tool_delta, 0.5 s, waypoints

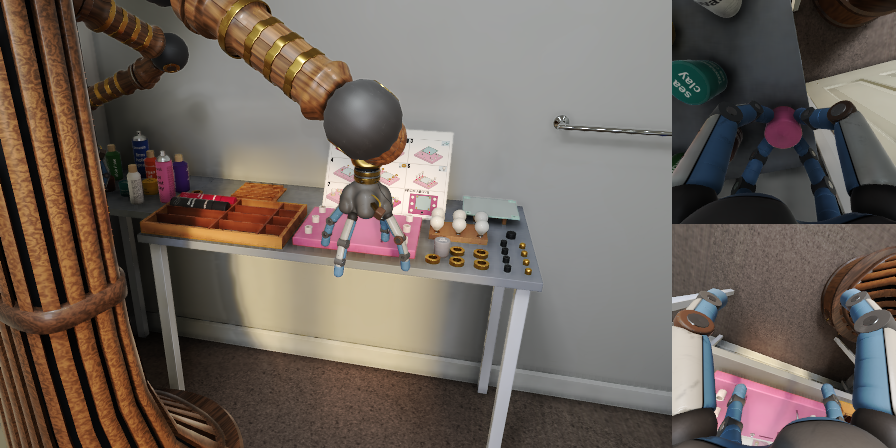R 75 558 1108, 0 100 0, -84 0 55, 195, tips 0 -110 179, 109 0 179, 0 109 179, -109 0 179. L -838 616 1661, 0 100 0, 30 0 -95, 46, tips 0 33 178, 33 0 178, 0 -33 178, -31 0 178. Base. Camera 653, 1 40 92, 100 -2 0

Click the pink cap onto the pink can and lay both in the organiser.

R500500500t500500500 L500500468500500500484t500483492i475499488m500526487r526500486 B500500500
